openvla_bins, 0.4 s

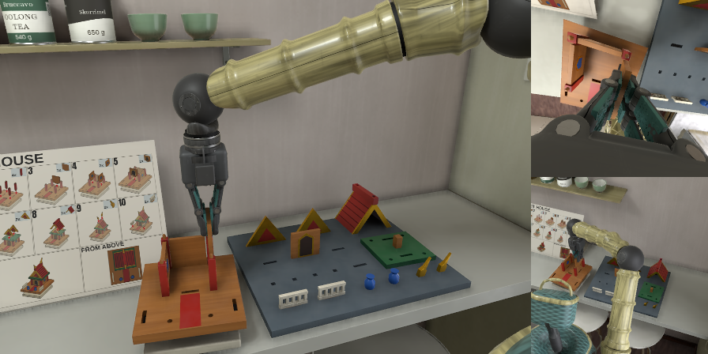R -108 84 748, 2 93 37, 98 -8 17, 7. Camera 535, -2 -93 -36

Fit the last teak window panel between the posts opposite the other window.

128 137 131 128 128 128 0
